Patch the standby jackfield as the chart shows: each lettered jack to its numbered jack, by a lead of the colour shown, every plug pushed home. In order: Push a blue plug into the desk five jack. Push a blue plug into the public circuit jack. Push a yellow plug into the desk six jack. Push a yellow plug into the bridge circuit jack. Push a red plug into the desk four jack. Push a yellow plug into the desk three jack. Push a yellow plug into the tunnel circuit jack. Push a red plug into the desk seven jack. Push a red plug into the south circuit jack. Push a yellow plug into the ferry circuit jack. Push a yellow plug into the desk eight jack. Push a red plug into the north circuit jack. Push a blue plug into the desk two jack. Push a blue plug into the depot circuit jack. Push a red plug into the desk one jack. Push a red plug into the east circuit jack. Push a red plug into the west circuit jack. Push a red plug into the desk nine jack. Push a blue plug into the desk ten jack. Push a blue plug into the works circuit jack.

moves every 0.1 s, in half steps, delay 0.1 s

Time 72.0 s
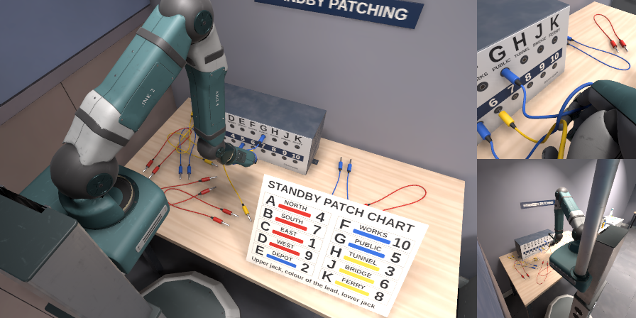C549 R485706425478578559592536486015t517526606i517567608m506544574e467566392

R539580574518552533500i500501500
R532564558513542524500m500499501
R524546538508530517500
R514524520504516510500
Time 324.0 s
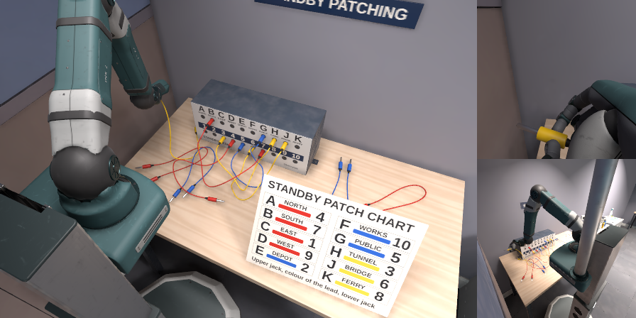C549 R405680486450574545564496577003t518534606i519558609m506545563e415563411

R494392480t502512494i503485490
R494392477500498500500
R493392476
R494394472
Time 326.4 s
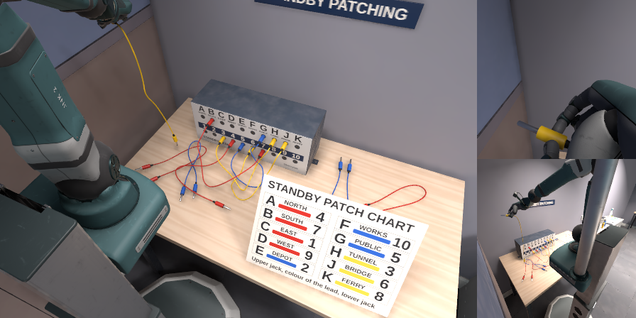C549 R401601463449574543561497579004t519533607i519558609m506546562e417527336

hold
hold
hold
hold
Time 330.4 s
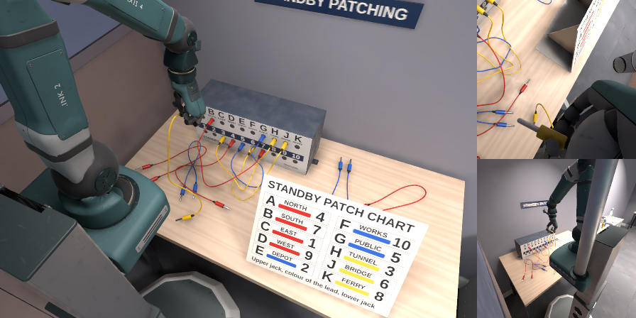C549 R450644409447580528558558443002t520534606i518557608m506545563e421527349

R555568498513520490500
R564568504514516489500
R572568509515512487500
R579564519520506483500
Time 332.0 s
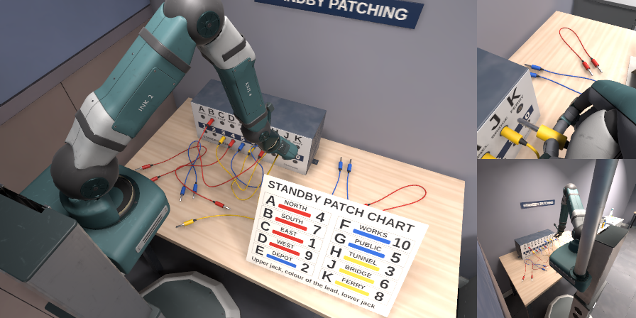C549 R520694421491578562587536467002t520534606i518557608m506545563e472560379

R535554507501498493500
R524550507
R518542504
R511524503t501518491i505480485
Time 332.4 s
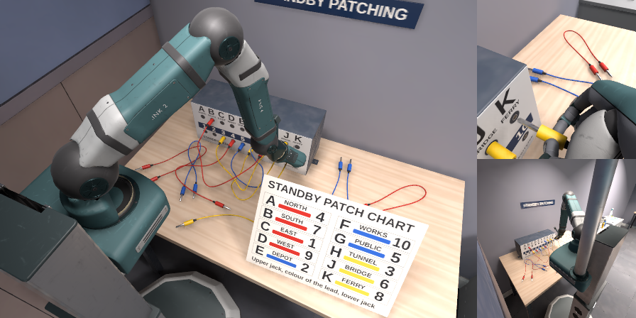C549 R527705423493578562589533469002t520534606i518557608m506545563e480572382

R504508499t501516492i504482486m500501499
Rt500512495i503485489
Rt500508497i502489492
hold
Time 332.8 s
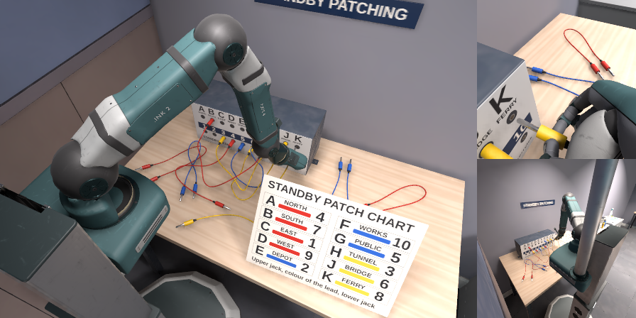C549 R528707423494578562589532469003t520534606i519557608m506545562e481575382

R500500500500500500500
hold
Rt502509496i498488491
hold
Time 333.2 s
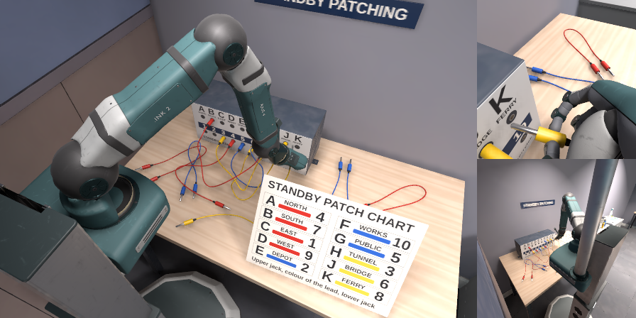C549 R528707423494578562589532469003t518533607i524556608m506546562e481575382

hold
Rt503509496i502489493m500500501
hold
R501500501503504503500
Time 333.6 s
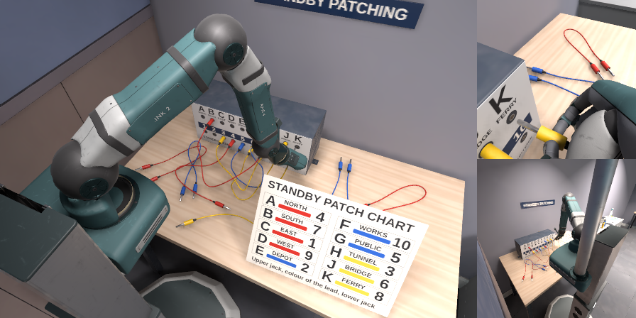C549 R528707423494578562589532469003t519533607i518557608m506546562e481575382

R501502504503508506500
R501502504504508507500
R501502504504510507500
R501504504504510507500
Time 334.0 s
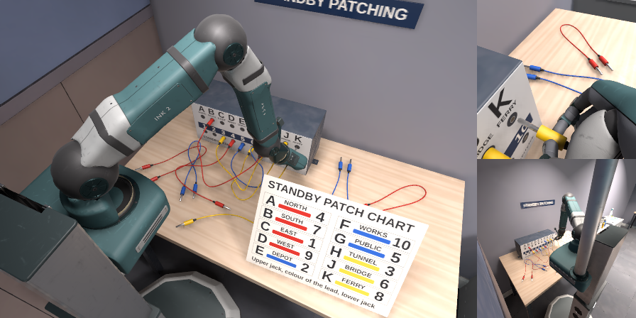C549 R529708424494576564586536465004t520533607i518557608m506546563e481575383

R501504504503510506500
R500502503503508506500
R500502503503508506500
R501502501501506504500
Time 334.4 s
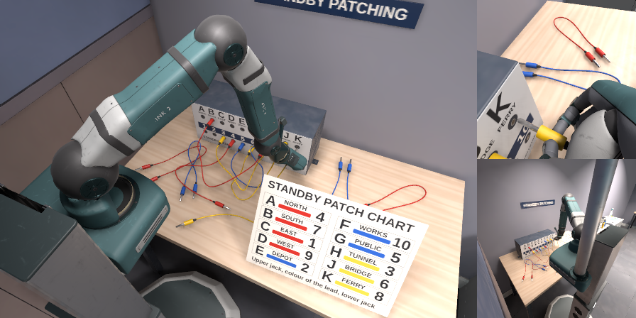C549 R529708425495574567582541460004t520533607i518557608m506546563e481576383

R501500501
R503500506
R504500510500500500500
R506500511
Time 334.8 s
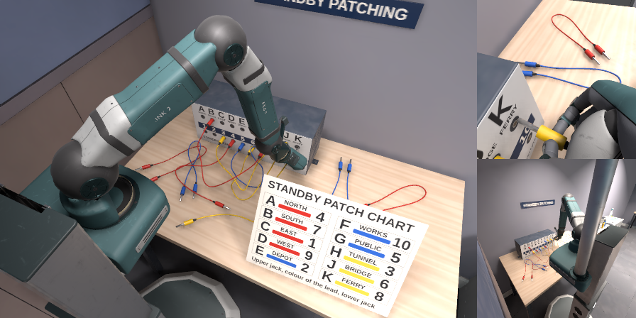C549 R529708426495574567581543459004t520533607i518557608m506546563e481576384

R506498511
R507498510500500500500t501511495i503487492
Rt501514493i503485490
Rt502516492i504483488
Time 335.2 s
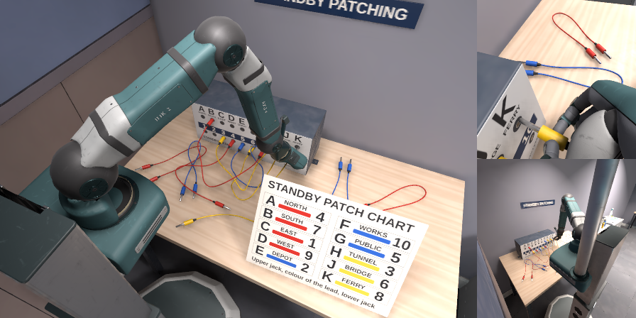C549 R529709427495574567580544459003t519533606i518557608m506546563e481577384

Rt503518491i504482487
R506496506t503520488i505479484
R500496497
R496498487500500497500t503520489
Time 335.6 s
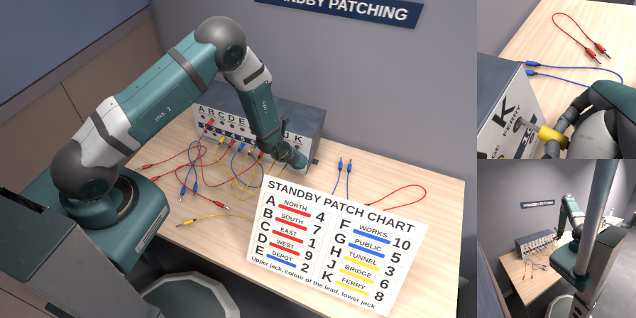C549 R530708427495574567580544459003t519534606i518557608m506546563e481577384

R493500487
Rt502516492i504482488m500500499
Rt502512494i503485490m500500498
Rt501508497i502489493
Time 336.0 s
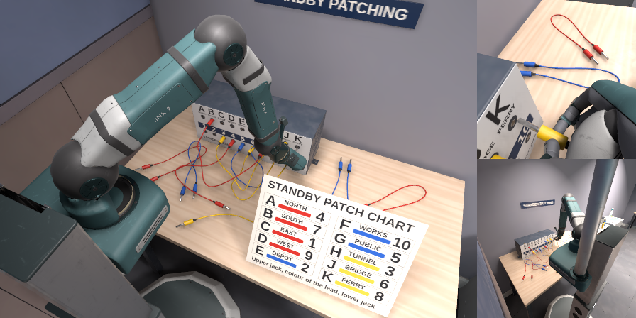C549 R529708425495574568580543459003t519534606i518557608m506546562e481576383

hold
R500500500497496500500m500500501
R500502500494492500500
R501502501494492500500
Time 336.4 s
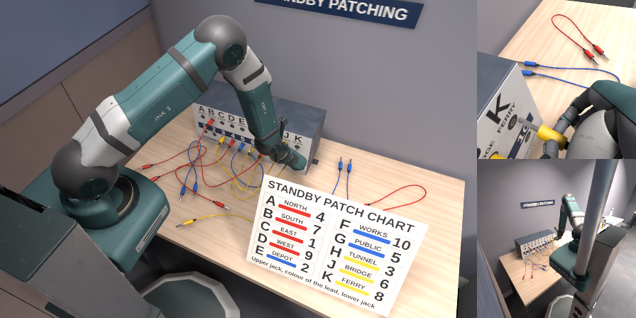C549 R529708425494575566581542460003t520533607i518557608m506546561e481576383

R501502501494492500500
R501500501494492500500
R501502501494492500500
hold
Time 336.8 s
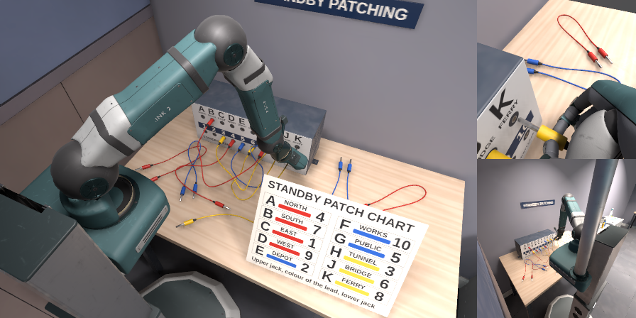C549 R529709425490577563584540463003t520533607i518557608m506546562e481576383

R500500500
hold
hold
R500496500496496501500
R499494499493492501500
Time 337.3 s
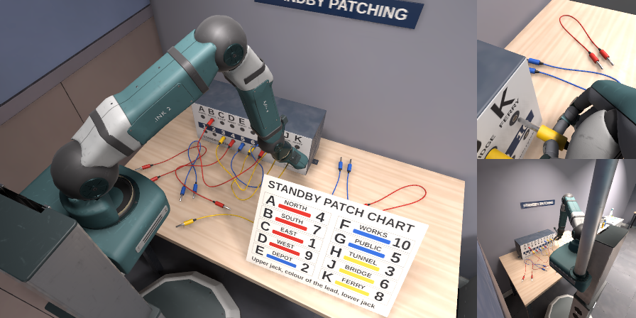C549 R529709425489578561584540464003t520533607i518557608m506546562e481576383

R500494497
hold
hold
hold
R503500508
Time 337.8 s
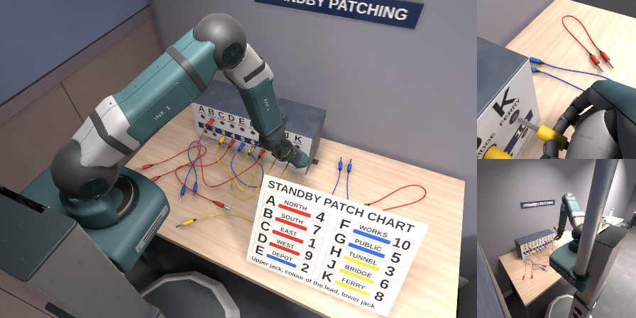C549 R529708425487580559585540465003t520533607i518557608m506546562e481575383

R506498514500500503500
R509498514
R506500511
R504500507t501511494i503487492
